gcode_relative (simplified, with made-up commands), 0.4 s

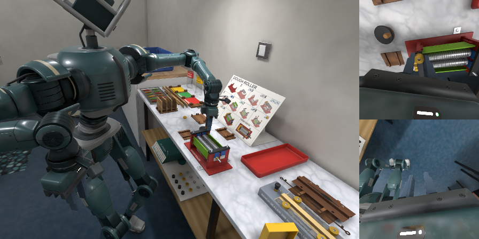R 270 -346 174, 0 1 -100, 26 -96 -1, 25. L 431 268 116, 0 0 -100, 47 -88 0, 22. Base. Camera 623 -551 597, -34 81 -48, 91 41 4

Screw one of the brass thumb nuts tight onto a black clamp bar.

T2 G91 G1 X-0.3 Y-0.4 Z0.0 A0.0 B-0.2 C-45.4 S0.1
